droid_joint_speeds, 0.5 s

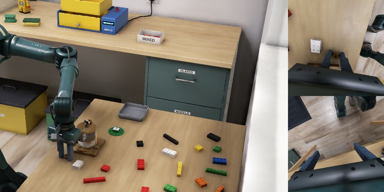R joints 97 64 -83 129 -79 98 -115, 341 -239 165, 0 0 -100, 0 100 0, 110. L joints 84 18 -97 79 -94 81 -29, 508 54 15, 0 1 -100, -100 0 0, 27. Torso joints 280. Base. Camera 1274 -1007 946, -36 81 -46, 90 43 5

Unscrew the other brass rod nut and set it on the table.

[0.00, 0.00, 0.00, 0.00, 0.00, 0.00, 0.00, 0.00, 0.19, 0.11, 0.11, 0.10, 0.14, 0.19, -0.25, 0.76, 0.000, 0.000, 0.000, 0.000]
